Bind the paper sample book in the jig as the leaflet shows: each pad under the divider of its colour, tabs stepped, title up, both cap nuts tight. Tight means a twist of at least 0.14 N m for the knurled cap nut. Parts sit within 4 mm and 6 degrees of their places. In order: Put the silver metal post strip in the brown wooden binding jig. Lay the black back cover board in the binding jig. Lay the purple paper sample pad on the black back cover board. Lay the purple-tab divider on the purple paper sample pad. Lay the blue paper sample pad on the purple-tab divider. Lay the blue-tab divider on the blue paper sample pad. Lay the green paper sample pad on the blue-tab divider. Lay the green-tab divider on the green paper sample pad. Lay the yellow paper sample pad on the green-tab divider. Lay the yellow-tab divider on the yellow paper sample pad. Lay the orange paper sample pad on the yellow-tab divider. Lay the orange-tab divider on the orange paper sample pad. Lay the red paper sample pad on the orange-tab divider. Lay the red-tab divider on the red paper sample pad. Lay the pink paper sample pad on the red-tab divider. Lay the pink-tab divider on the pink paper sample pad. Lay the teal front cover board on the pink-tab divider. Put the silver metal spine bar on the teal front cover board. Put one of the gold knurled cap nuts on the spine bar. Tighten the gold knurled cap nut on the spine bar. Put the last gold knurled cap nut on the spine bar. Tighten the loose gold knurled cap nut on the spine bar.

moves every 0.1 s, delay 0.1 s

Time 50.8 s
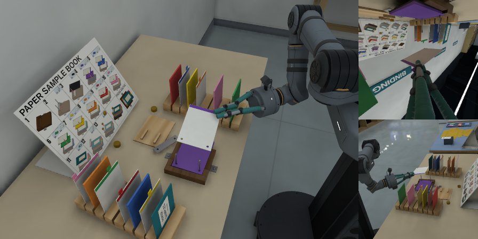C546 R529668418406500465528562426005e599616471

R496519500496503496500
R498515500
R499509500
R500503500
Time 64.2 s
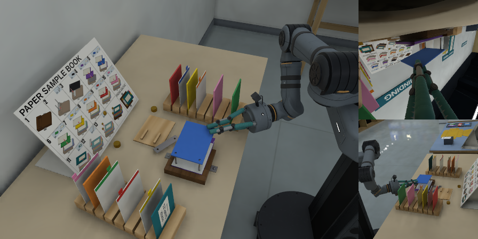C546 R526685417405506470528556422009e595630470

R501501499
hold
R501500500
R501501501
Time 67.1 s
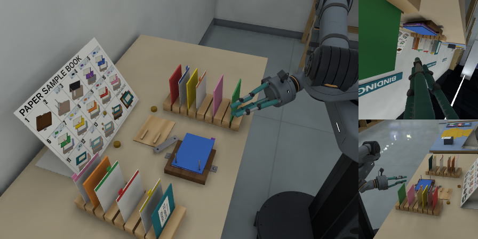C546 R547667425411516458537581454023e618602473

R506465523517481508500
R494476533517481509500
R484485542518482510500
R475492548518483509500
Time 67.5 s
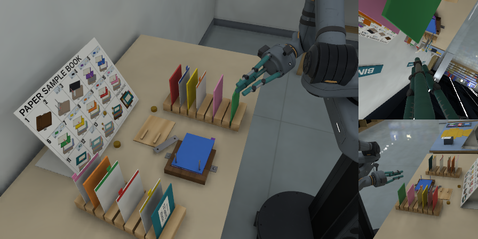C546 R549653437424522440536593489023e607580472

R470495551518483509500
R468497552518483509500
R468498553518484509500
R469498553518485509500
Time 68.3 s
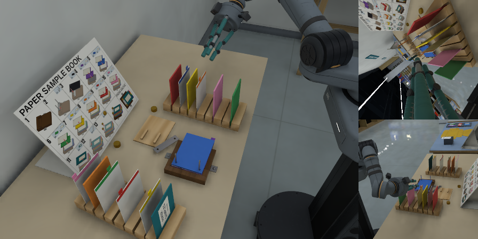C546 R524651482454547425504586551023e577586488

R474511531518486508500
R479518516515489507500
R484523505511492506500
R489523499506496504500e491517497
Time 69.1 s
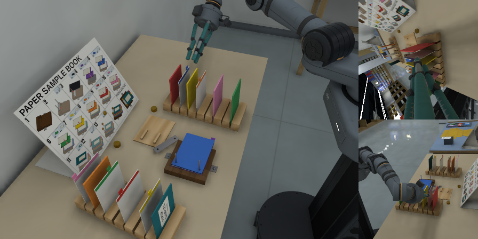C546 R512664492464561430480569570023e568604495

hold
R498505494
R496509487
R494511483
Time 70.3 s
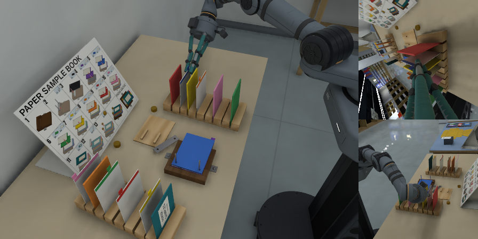C546 R510671482469562428477569569013e563605489

hold
hold
R500500500500500500487
hold
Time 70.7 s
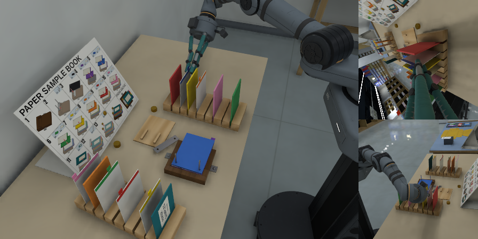C546 R510671482470561427475569568013e563605490

hold
hold
hold
hold
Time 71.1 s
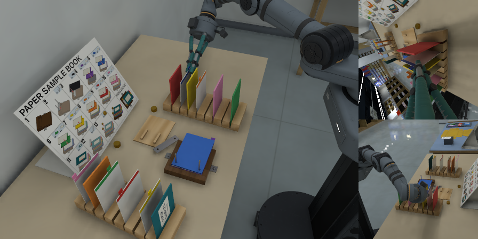C546 R510671482470561427476569568006e562605490

hold
hold
R500492500
R499482500
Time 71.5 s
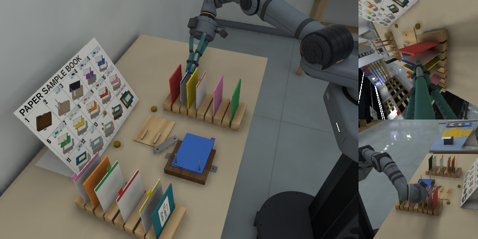C546 R510671482470561427476569568006e563605490

R498470497498499500500
R496463491495499502500
R490467478488500505500
R485473463480500508500
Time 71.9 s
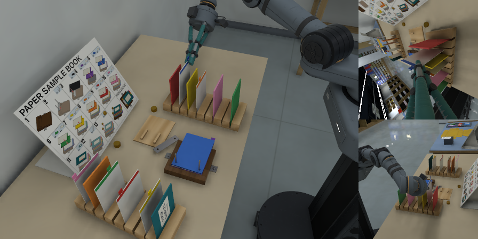C546 R509657480469557424474571565005e563599489

R483477455476501509500
R486478455476502507500
R500482458478506500500e498495484
R514487461479510493500e507483482
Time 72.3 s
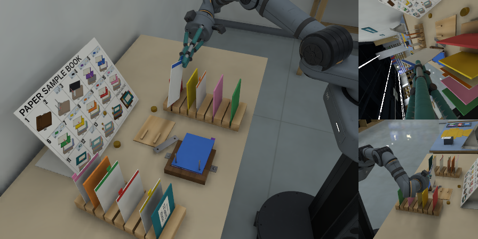C546 R502648461462526411467586539005e560599486

R523491463481512489500
R527494466482511487500
R529497469482511487500
R530500469481511487500
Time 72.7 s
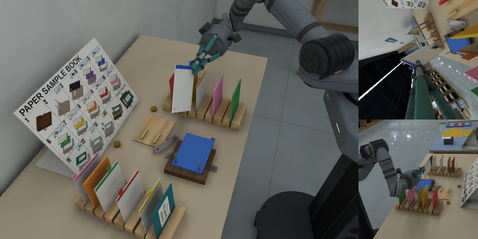C546 R512644446447508416488598518005e566590479

R533502469481511487500
R535503469482511486500
R534505471482511486500
R532507472482511487500
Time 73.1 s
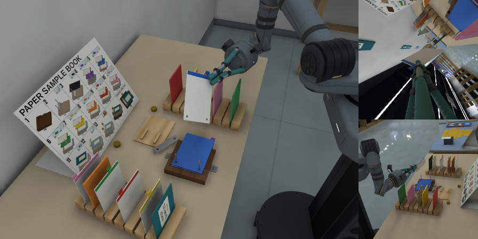C546 R526645433431498427508599490005e577588479

R526510474482510487500
R519513477483510486500
R510519481483510486500
R502524485482511486500
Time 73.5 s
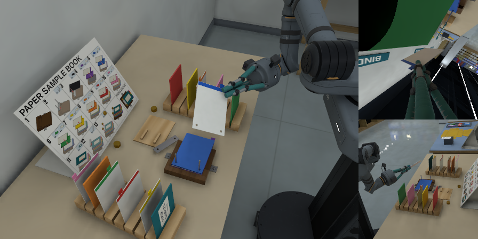C546 R535650423418494443521590461005e594596483

R494529489482511486500
R488532492483512486500
R484533494484511486500
R483532496485511487500
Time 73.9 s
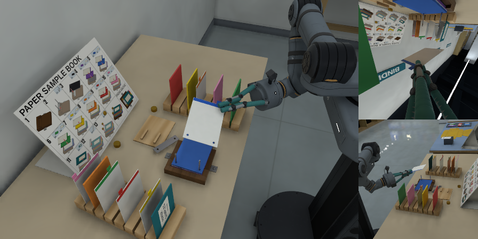C546 R532662418409497460527570434005e603614482

R487530498489508490500
R492526499492506493500
R496521500496503496500
R498516500499501498500
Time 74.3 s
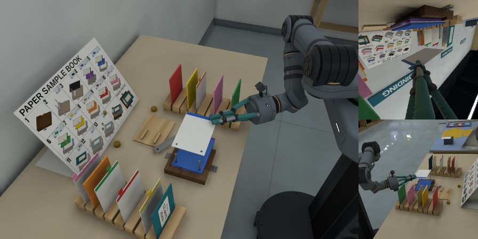C546 R527674417405503470527555421005e599627479

R499509500
hold
hold
hold
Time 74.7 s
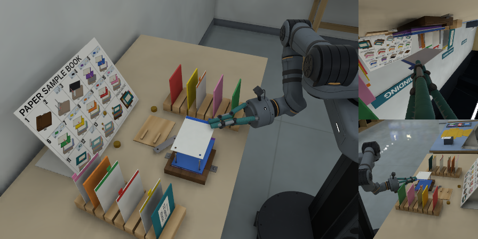C546 R527678417405504470527555421005e598630478

hold
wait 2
R500505500
R500510500500501499500
R500513500
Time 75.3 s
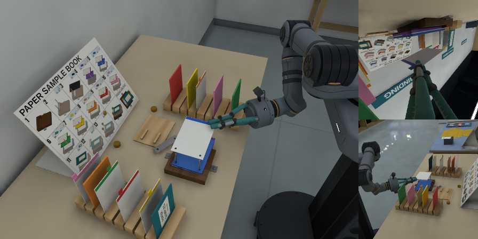C546 R527679417405504470527555421005e598631478

R500514500
R500511500500500499500
R500507500
R500504500501500499500
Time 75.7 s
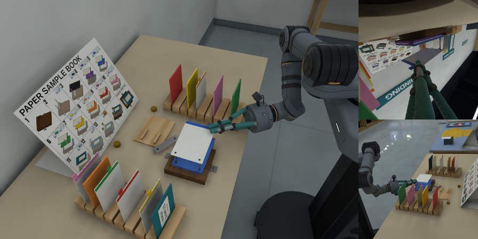C546 R527684417404505471527554421005e599635477

R499503501
R499502500
hold
R501501499
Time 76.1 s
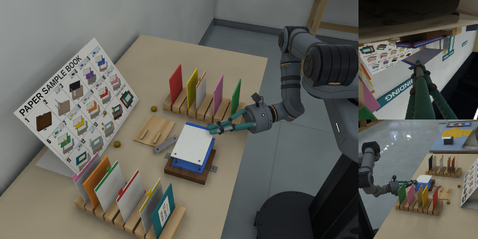C546 R526685417405506471528555421005e598635476

R501501499501500500500
R501501500
R501500501
R500501501
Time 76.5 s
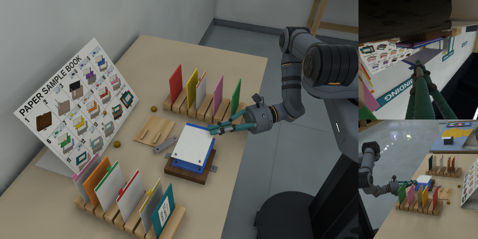C546 R527686417405506471527556422005e599636476

R499502500
R499504500502500499500
R500506499503500498500
R500507498505500498500
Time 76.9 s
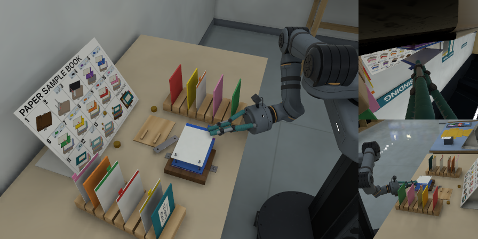C546 R527687417405507471528557423005e598636476

R500507498507500498500
R499508499507500497500
R499508499505500498510
R500505499503500499500
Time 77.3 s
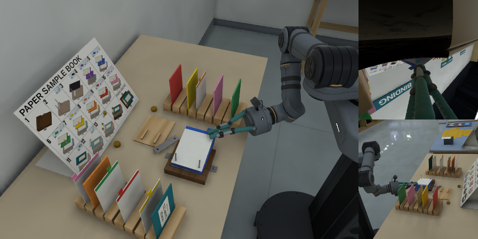C546 R526690417405513472530563428005e597635475

R500502500
hold
hold
hold
R505500505
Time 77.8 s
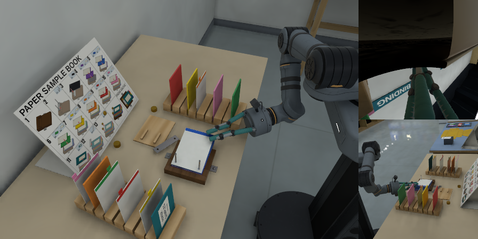C546 R526691416405514472530564429016e597635474

R510500510
R514500513
R518499513
R522497511
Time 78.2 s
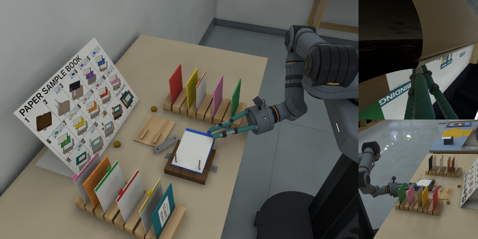C546 R530691420405514472530564429016e605634476

R524491509500499500507
R521480506504495501500
R516471503508490502500
R514468501512485503500
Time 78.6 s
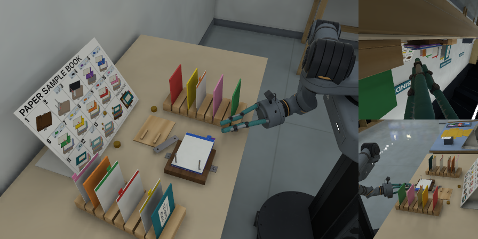C546 R540687424405514471531566431022e623629478

R514466501515483504500
R515466502517482505500
R516466503517481505500
R515468506516481505500
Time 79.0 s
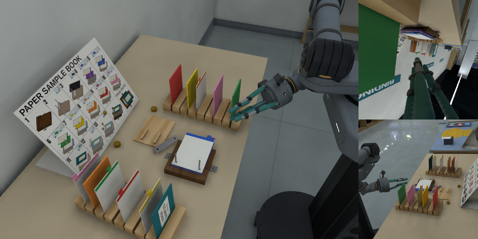C546 R546673425414519453542579456023e617605483

R512471509516481506500
R511474513516481506500
R510475517516482506500
R508478521516482506500
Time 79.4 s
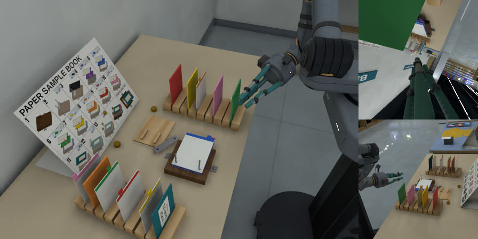C546 R552660429428529437544589490023e606580480

R506481525516482506500
R504483529516481505500
R503485532516482505500
R502486534516482506500
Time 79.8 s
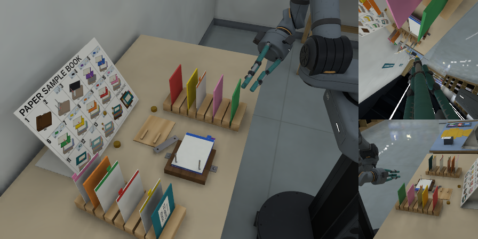C546 R555652440444542428537590524023e597565474

R502487535516482506500
R502490534516482505500
R502494532516482505500
R502500529516481505500
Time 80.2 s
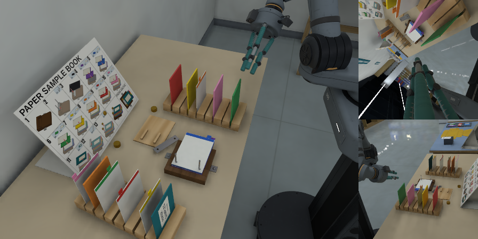C546 R557647455461557428520582553023e592560471

R502506526516482505500
R501511524516483504500
R501514521516484504500
R501519514513487503500
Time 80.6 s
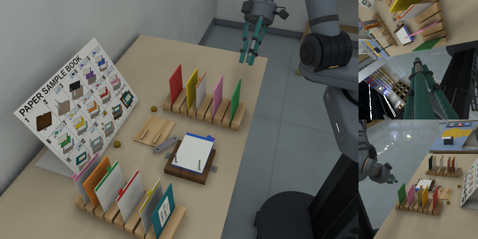C546 R558649466475571434498567574023e587559471

R500523507509491503500
R499522502
R499517498502499500500
R500510498
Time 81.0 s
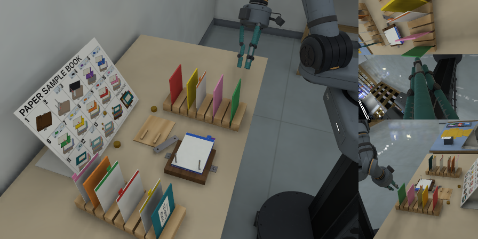C546 R558658470481579441484557581023e585561471

hold
hold
hold
R498506495
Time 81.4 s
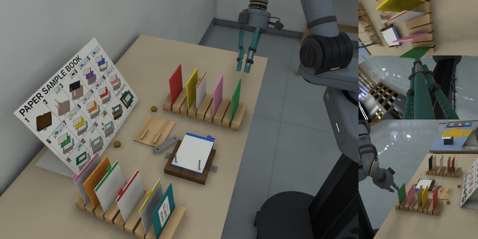C546 R558660470482579442484556581023e584562471

R497513490
R496517487
R496518487
R496516489e494508496
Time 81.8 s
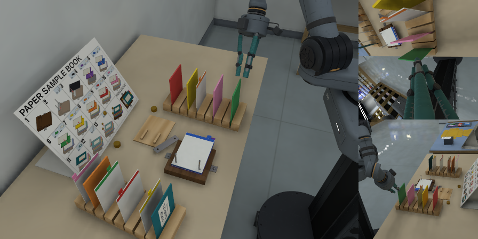C546 R557665466482579442484556581023e583563471

R497513491500500499477
R498507495
R498502499
hold
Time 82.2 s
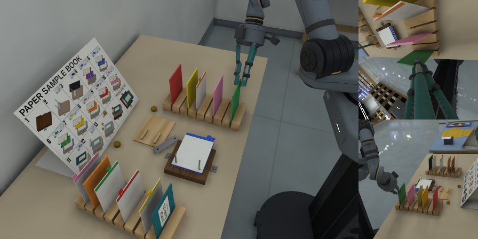C546 R555671462482579442484556581017e580566470

hold
hold
hold
R501500500500500500500
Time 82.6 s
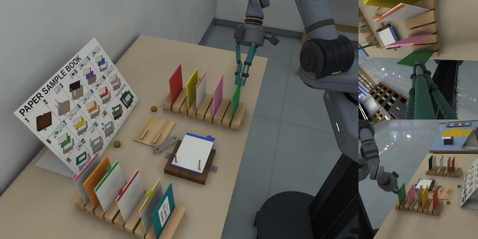C546 R555671463482579442484556581010e580566470

hold
hold
R500492500
R499481500
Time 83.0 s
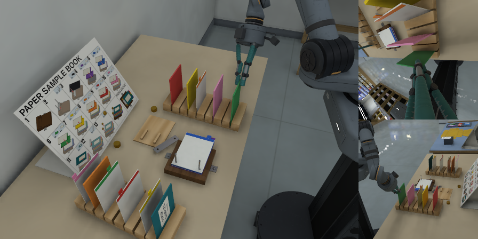C546 R555671463481580442484556582010e580566470

R498469500
R497461499498501500500
R495463496493506497500
R492471491486511495500
